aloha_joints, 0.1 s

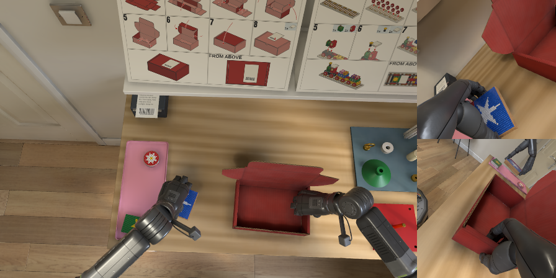R joints 79 26 -74 70 97 -70 -52, 562 -76 26, 0 -9 -100, 1 100 -9, 5, tips 14 36 123, 21 55 124, 5 56 124, -13 57 122, -28 57 109. L joints 72 68 -64 109 65 -62 30, 526 318 100, 0 0 -100, -98 20 0, 88, tips 15 8 124, 21 -94 125, 4 -95 125, -12 -95 121, -28 -89 109. Torso joints 208. Base. Camera 369 202 1163, 33 6 -94, 16 -99 -1
[1.262, 1.194, -1.119, 1.894, 1.126, -1.084, 0.521, 0.92, 0.015, 0.008, 0.124, 0.021, -0.094, 0.125, 0.004, -0.095, 0.125, -0.012, -0.095, 0.121, -0.028, -0.089, 0.109, 1.378, 0.457, -1.299, 1.227, 1.684, -1.220, -0.909, 0.05, 0.014, 0.036, 0.123, 0.021, 0.055, 0.124, 0.005, 0.056, 0.124, -0.013, 0.057, 0.122, -0.028, 0.057, 0.109, 0.208, 0.000, 0.000, 0.000]

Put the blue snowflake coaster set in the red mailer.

[1.285, 1.138, -1.120, 1.895, 1.203, -1.081, 0.379, 0.76, 0.015, -0.007, 0.127, 0.021, -0.083, 0.126, 0.004, -0.092, 0.126, -0.012, -0.093, 0.122, -0.028, -0.089, 0.109, 1.371, 0.456, -1.303, 1.225, 1.683, -1.218, -0.911, 0.00, 0.015, 0.055, 0.116, 0.020, 0.048, 0.121, 0.004, 0.053, 0.122, -0.012, 0.053, 0.120, -0.027, 0.056, 0.109, 0.207, 0.000, 0.000, 0.000]
